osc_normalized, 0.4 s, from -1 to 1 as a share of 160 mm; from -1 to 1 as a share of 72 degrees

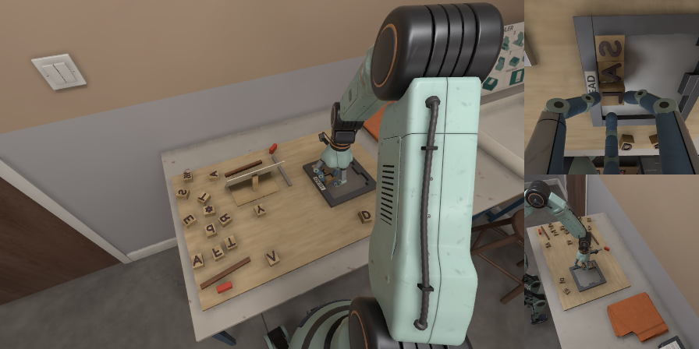R 397 -233 60, -8 -2 -100, -51 -86 6, 34, tips 0 -26 146, 25 14 146, -17 10 144. Base. Camera 41 180 711, 56 -25 -79, -40 -92 0

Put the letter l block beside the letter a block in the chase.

[0.016, 0.007, -0.071, 0.000, 0.000, 0.000, 0.73, 0.000, 0.000, 0.000, 0.000, 0.000, 0.000, 0.000, 0.000, 0.000, 0.000, 0.000, 0.000]
